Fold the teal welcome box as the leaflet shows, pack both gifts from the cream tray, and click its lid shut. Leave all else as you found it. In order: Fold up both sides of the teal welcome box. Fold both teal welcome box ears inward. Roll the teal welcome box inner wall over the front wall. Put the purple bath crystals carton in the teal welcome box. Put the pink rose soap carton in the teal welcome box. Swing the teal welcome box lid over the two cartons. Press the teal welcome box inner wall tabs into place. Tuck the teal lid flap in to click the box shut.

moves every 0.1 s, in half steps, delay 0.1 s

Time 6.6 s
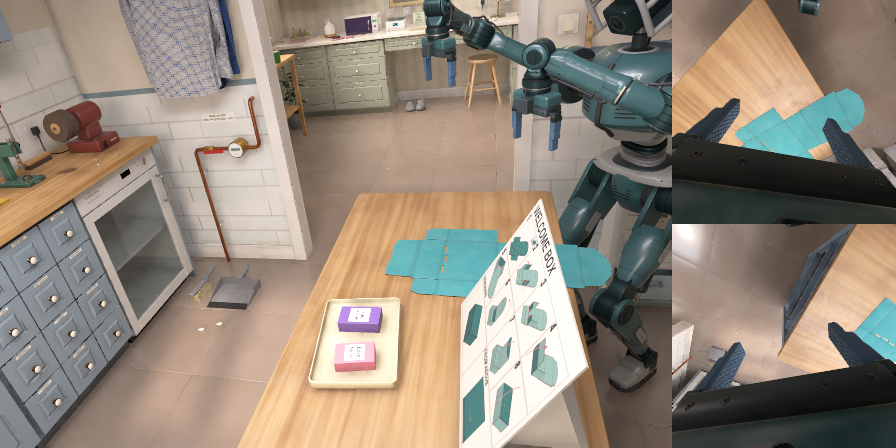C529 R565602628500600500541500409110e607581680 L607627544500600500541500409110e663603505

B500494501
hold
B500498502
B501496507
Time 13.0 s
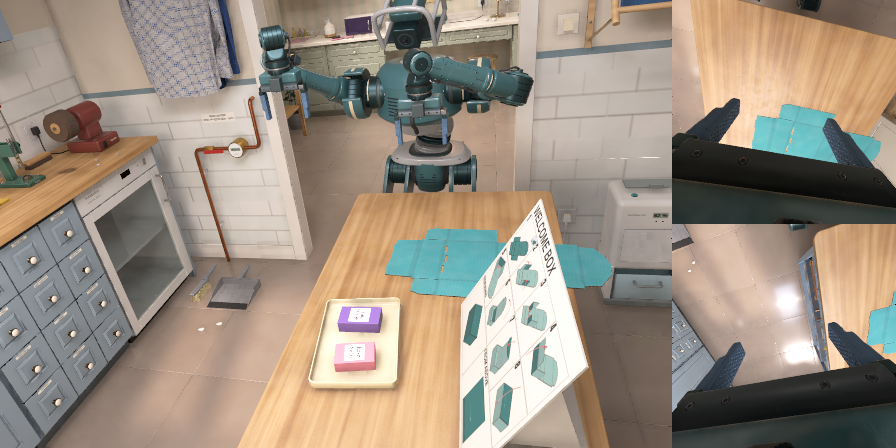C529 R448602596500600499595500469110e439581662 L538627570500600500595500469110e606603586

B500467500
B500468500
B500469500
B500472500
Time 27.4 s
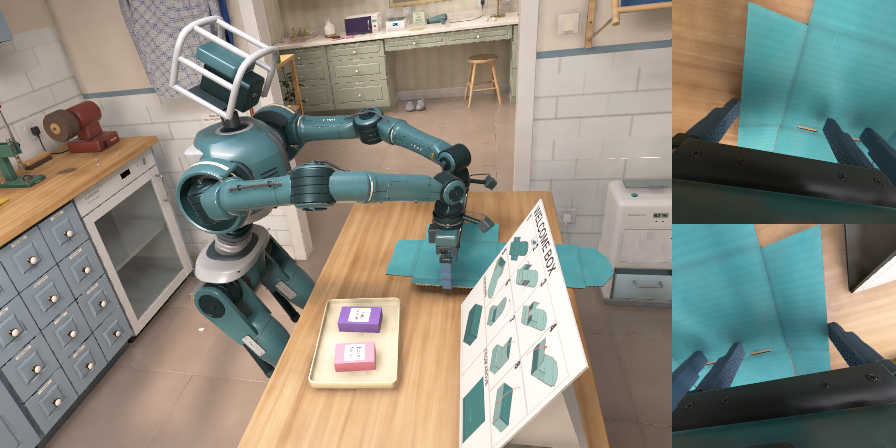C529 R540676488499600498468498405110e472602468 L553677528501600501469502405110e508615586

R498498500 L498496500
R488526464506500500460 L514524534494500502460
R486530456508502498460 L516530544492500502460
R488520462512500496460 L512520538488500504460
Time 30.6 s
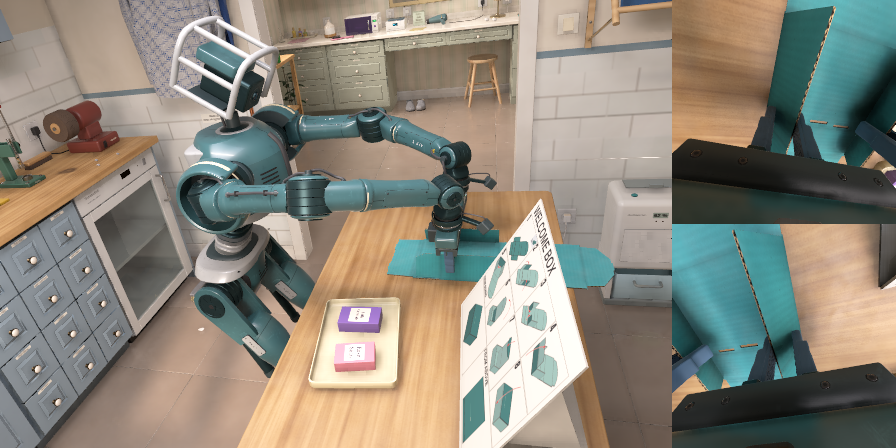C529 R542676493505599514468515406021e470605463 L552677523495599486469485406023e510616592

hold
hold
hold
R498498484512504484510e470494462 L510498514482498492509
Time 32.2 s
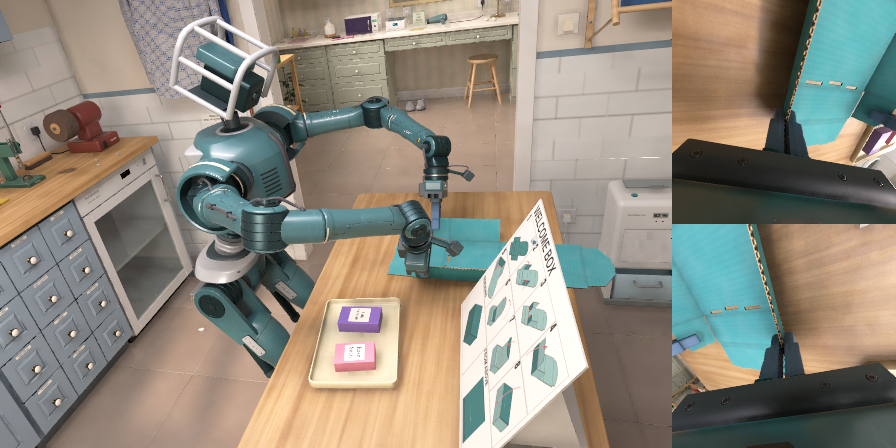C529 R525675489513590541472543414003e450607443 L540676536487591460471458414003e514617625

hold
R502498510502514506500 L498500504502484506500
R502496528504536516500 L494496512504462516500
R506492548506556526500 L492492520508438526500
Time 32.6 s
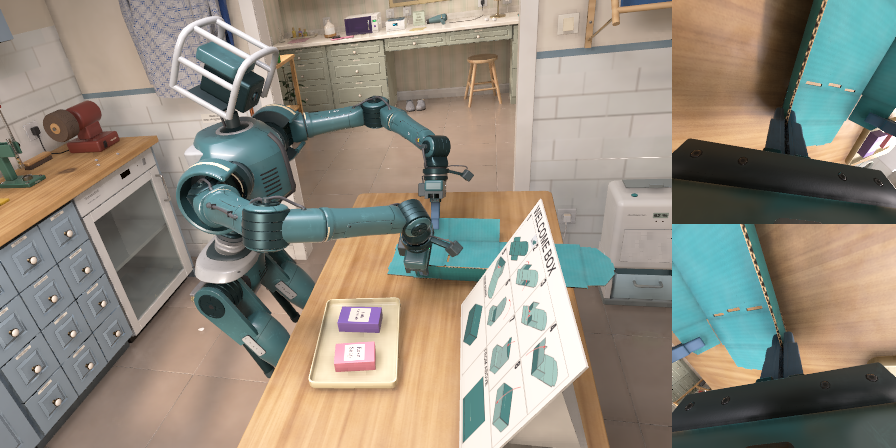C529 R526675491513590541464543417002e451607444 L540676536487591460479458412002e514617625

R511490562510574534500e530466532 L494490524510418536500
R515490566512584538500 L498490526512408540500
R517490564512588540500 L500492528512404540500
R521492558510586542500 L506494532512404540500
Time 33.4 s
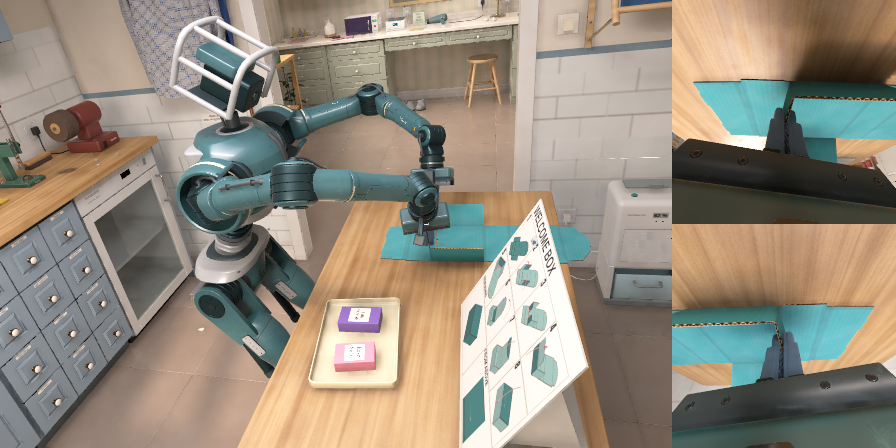C529 R533671516511590542402504517002e465596460 L541672548489590458594495466002e512610636

R520504538508588542500 L521506556514406542500
R516506530506578538500 L519508556510414538500e488480528
R512508524506568534500 L515508554510424532500
R504506518502542520500 L506506538508454520500
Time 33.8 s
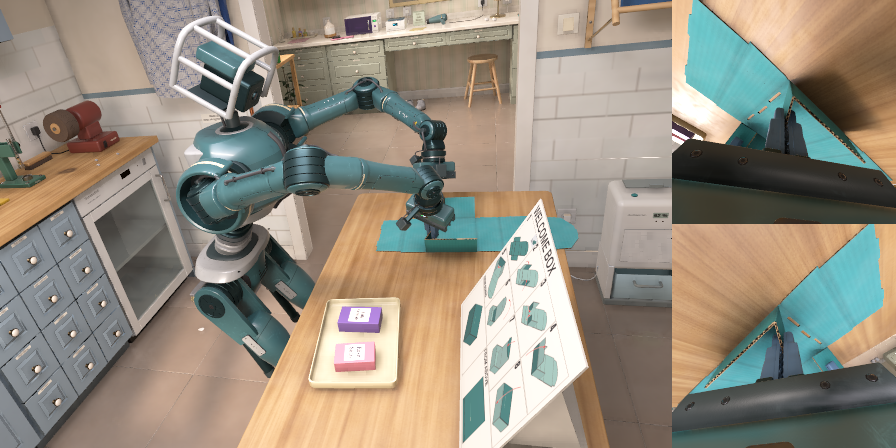C529 R537672524509590542432475569002e470593469 L545673559490590458591525532002e509606642

R492502512498506502500 L494502516504496502500
R472498514496466484500 L472500506500538484500
R450496520492432470500 L448498505496572468500
R432496525488412460500 L432498511492592458500
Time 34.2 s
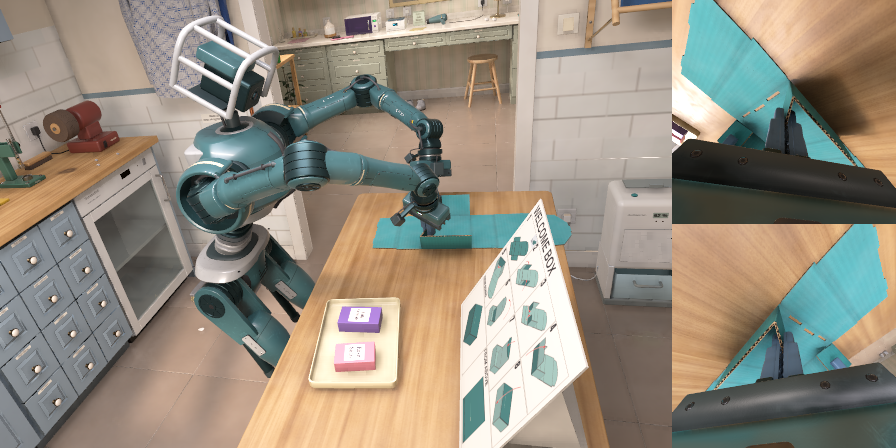C529 R533672528510590542428477565002e471591471 L541673562490591459594522526002e508605646

R422498525488402454500 L424500519492604454500
R426502519488408458500 L430504523492598458500
R436504511490420464500 L440506523494586464500
R458504504492446476500 L460506518498556476500
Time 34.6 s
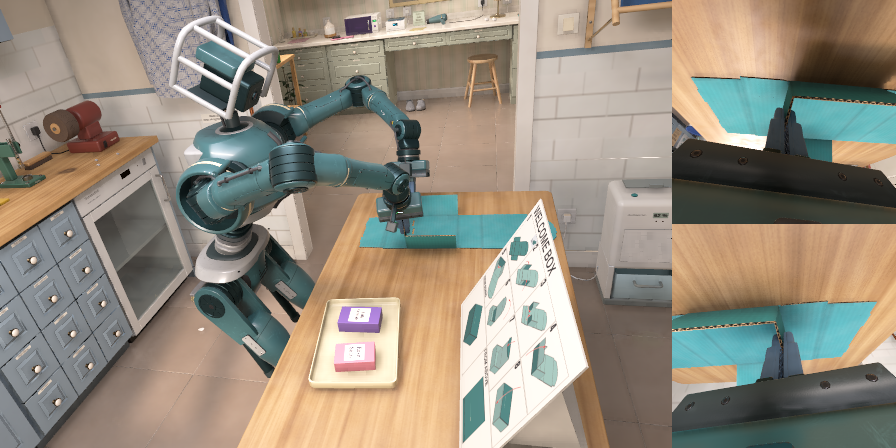C529 R518672533511590542401510505002e465589464 L526672565490590458589490456002e504607656

R480502500 L482506510500526490500
L496504504
R500500498498498500500
hold
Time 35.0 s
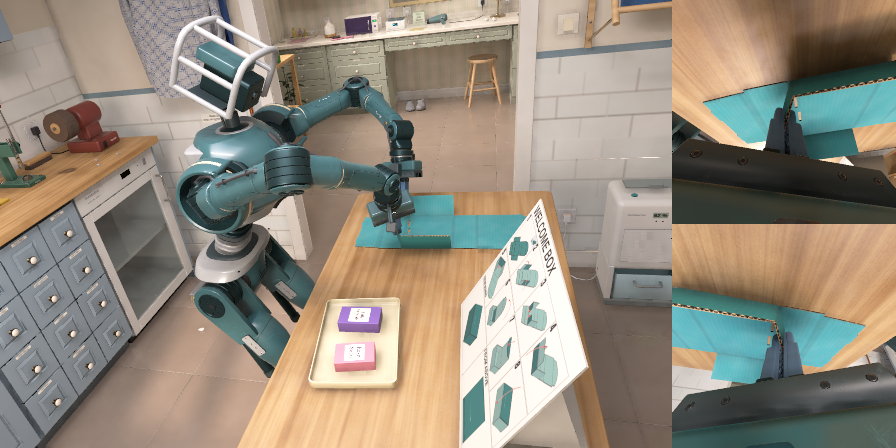C529 R514672534511590542402517489002e463589462 L522673567489590459579482441002e502608659

hold
R500500498498500500528 L500504502502500500528
hold
hold
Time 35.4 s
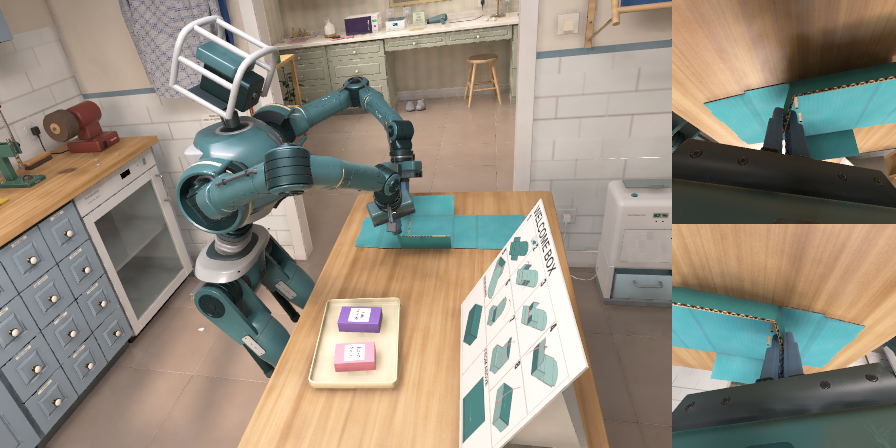C529 R514672534511590541402517488003e463589462 L522673567489591459579483441005e502608659

R500500500
hold
hold
L500498500500500500540
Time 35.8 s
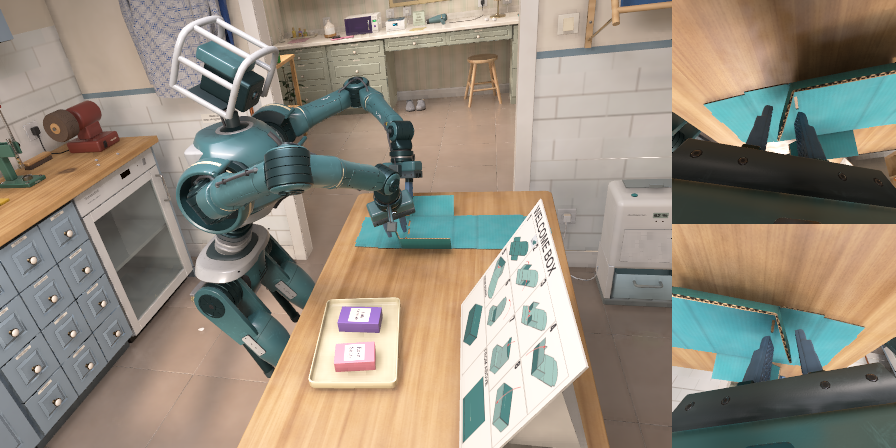C529 R514672533511591541402517488030e463589462 L522673567489591459579483441030e502608659

R498504486498486494500 L500478510498508496540
R496512462496464484500 L500446528498522490540
R500514452494438472500 L476446530504540484540
R508510456490416462500 L440474517514556482540e492472504
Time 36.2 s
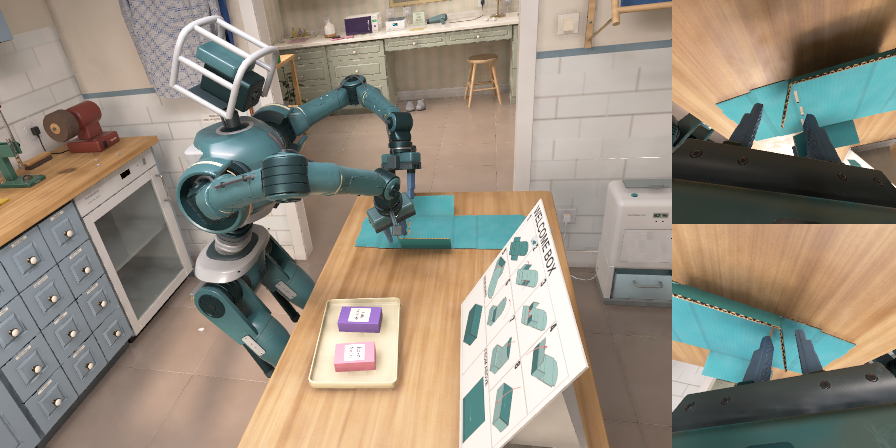C529 R513673528511591541408524470030e461591459 L522666571490591460571478433059e500607662

R524506466488408458500 L418498507520564480540
R542506474490408458500 L412510505522566480538
R564504477492424466500 L416522507522566480500
R586504481494446476492 L420534507524566480500
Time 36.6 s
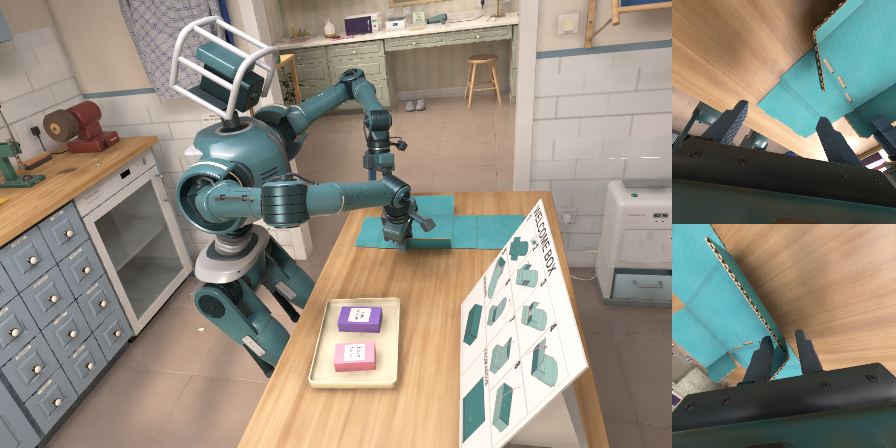C529 R520675521511590541457542420030e460601453 L505666573490597479528482406095e500602660

R590506485496470488500 L432546507524566480500
R582508485 L448556505522566480500e531494434
R560504491500498498500 L466554504516548486500e525502446
R534498504500500498478 L478546502e516510466
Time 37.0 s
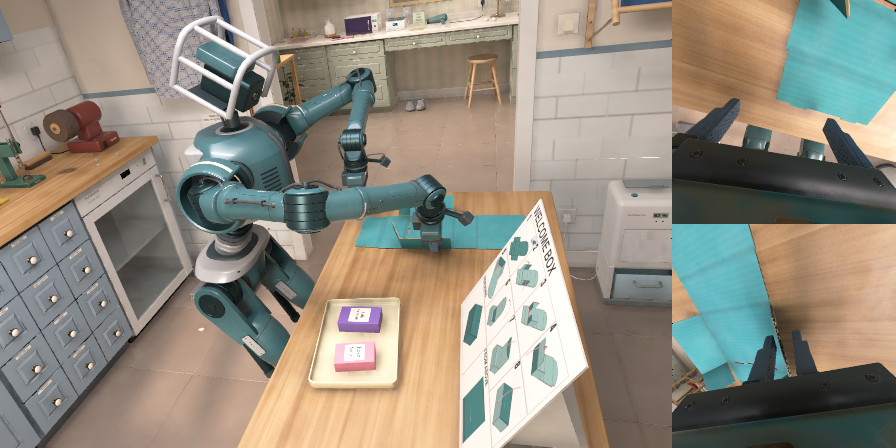C529 R538676518510591541477542412022e468609460 L491676574499600498478498402110e506599648

R514496508 L488530502
R506498504 L496514502
L500502500500500500500
hold
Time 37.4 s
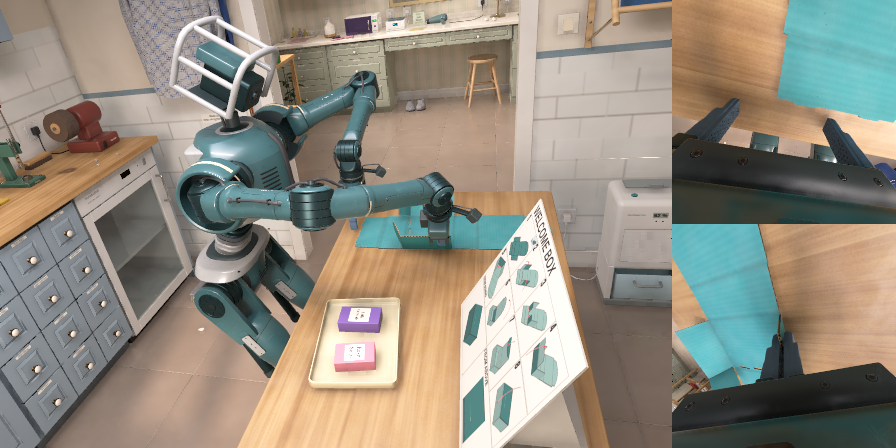C529 R541675519510590541477543412002e471610463 L489682575501600500474500403110e508601644

R502502498500502506500
R504500498502502516500
R506500498506500524500
R506500498506500526500
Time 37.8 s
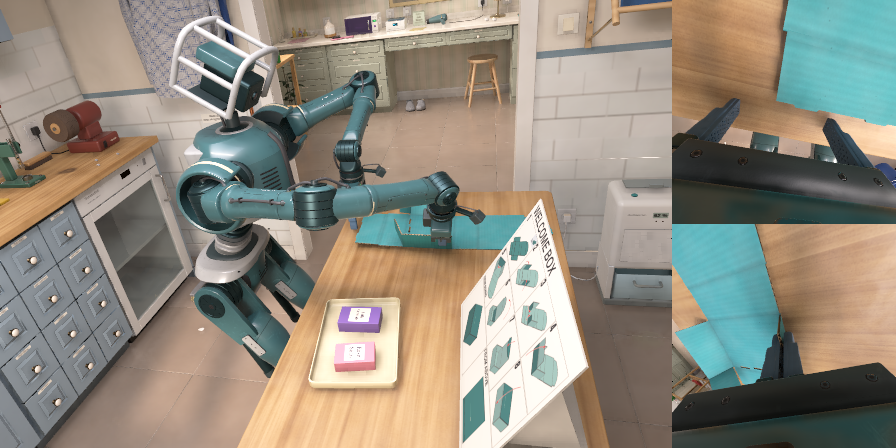C529 R542674519504590543474542413002e472611465 L489682575501600500474500403110e508601643

R504502500504500520500
hold
hold
L502500498
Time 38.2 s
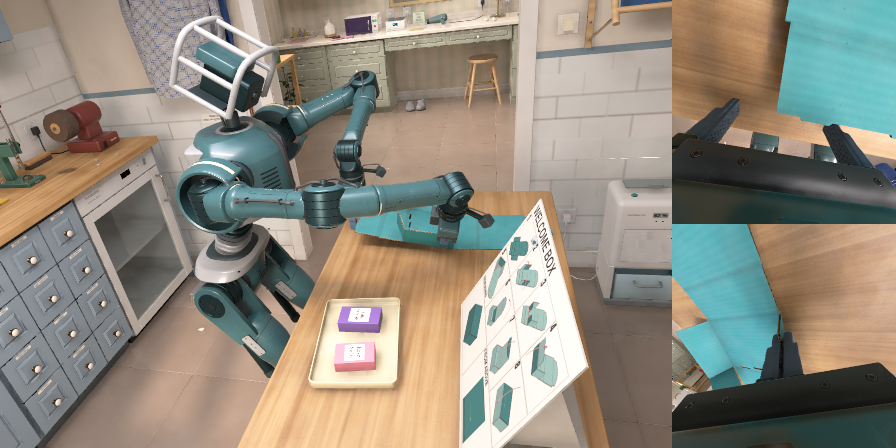C529 R543674518494589546469542414002e476614471 L489681575501600500474500403110e508601643

L516496496
L530488494
R498506502498500496500 L534478492494500502500
R496506502496500490500 L530470492488500504500
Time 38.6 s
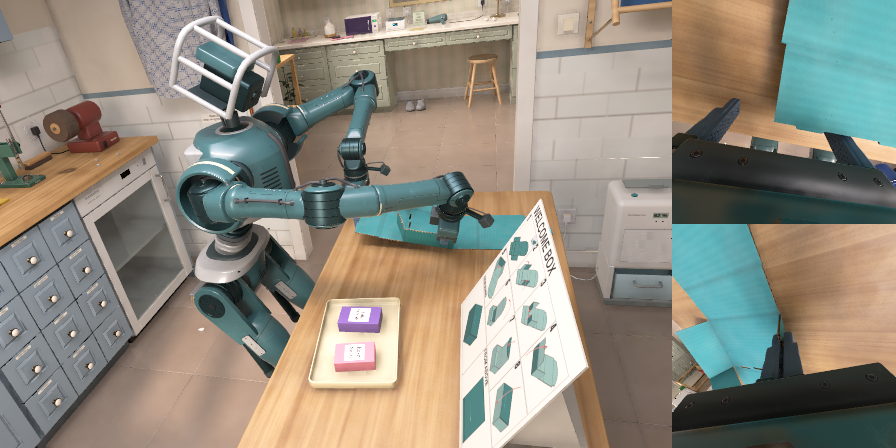C529 R543674518495589545470542414002e476614471 L493680574500600500474500403110e508601644

R492506504496500488500 L536472492482504504500
R490506504496498486500 L542478492478510504500
R490506504496498486500 L552482493476516508500
R490506502496496488500 L560484495476520510500
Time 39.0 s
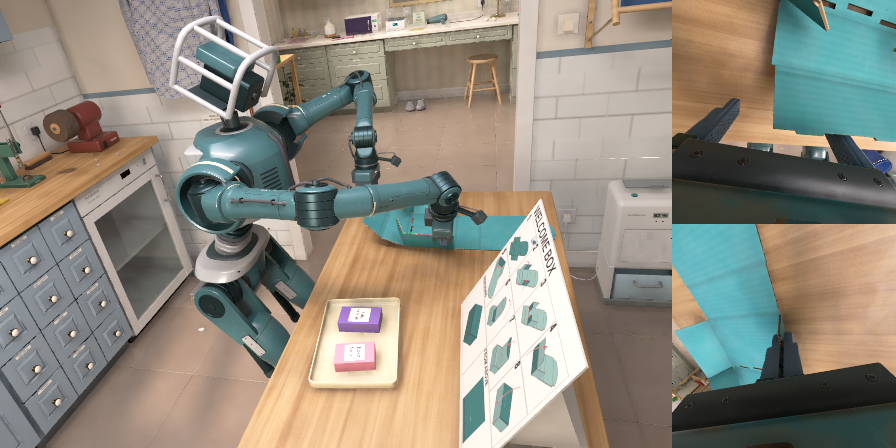C529 R543675519507590542473542413002e473611466 L501674572496599486468485406110e504602653

R492504502498496492500 L566486497474520510500
L568486501472520512500
L570486505470522514500
R496502502496494502500 L566486505472522516500
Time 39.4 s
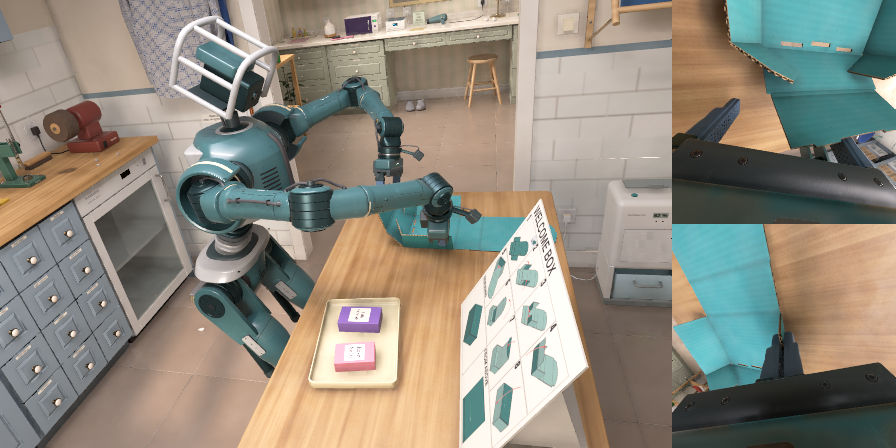C529 R542675519512590541475543413003e471610463 L514670572483593468455464418110e501608660

R496502502484494506500 L558488503476520516500
R498502504472494510500 L546490498478516514500
R498502506460494512500 L526492478486508508500
R498502508452494514500 L508492454e520494466
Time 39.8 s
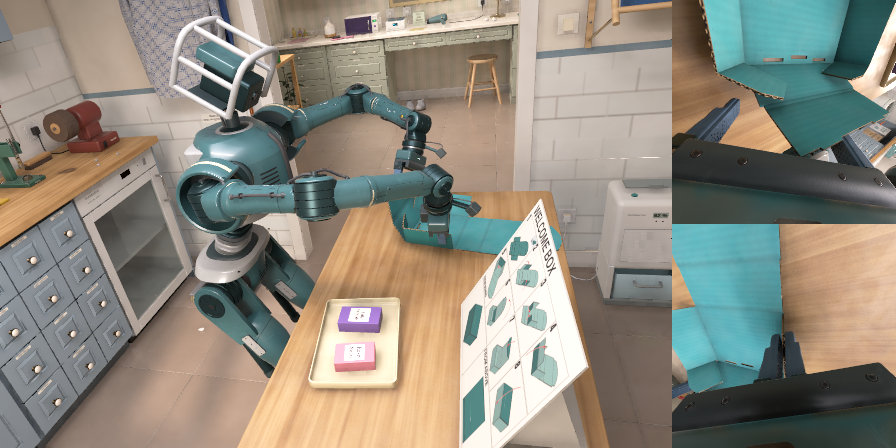C529 R542674520510594533474535410006e473607467 L524668572468584457450447432110e502614660

R498500510458494512500 L497492444502496498500
R500500508468496508500 L495494448506490496490
R500502506480496504500 L508500462508476496500
L524504474506462494486
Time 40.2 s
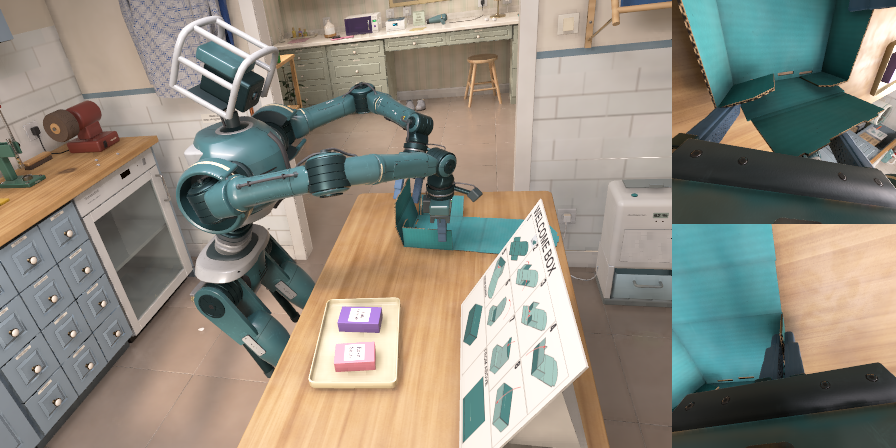C529 R543674520499600503472502404004e479603483 L525666561471585457453448429104e506612652

L532506480508460492500
R498502508500496498500 L534510484514466492500
L538514482526474490500
L536520484538482488500
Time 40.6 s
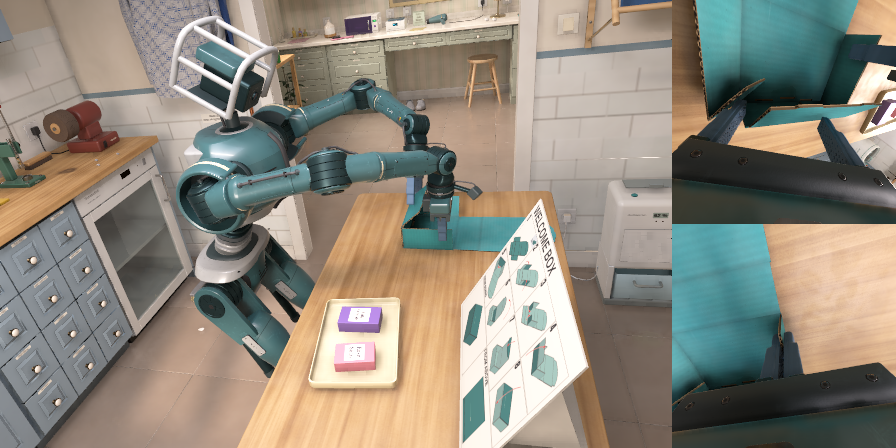C529 R543674521499600500473500404002e480602485 L531667557486591460471458414094e507608649

L528520486544490486500
L518520490544496486500e513464412
L510512496528498492500e505476442
Re498492502
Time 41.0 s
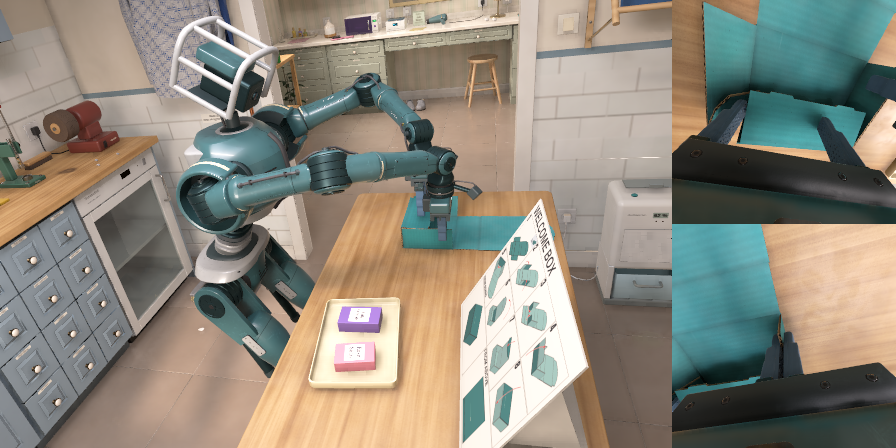C529 R543674521499600501473501404002e480602485 L535670555496599485474485405094e511601632

L502506502
R498502502
hold
hold
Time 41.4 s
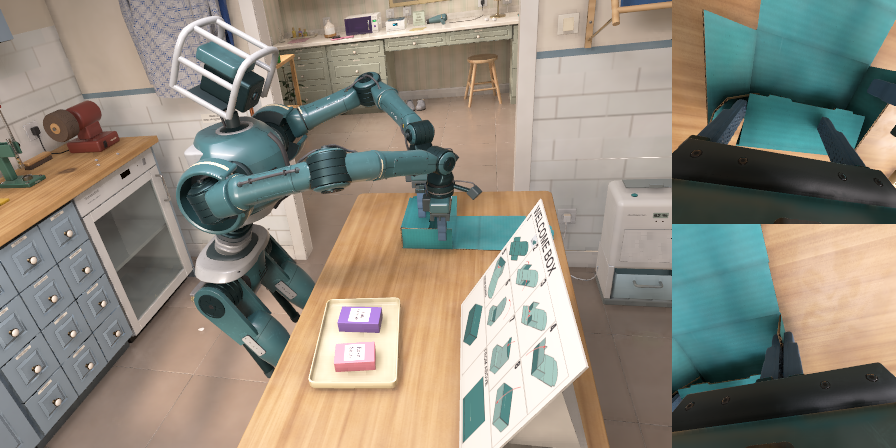C529 R543674522500600501473501404002e480602485 L536671555497599489475489404094e511600629

L490498510486502502500
L478490518472502506505
L466486524468502510500
L458486524470502508515
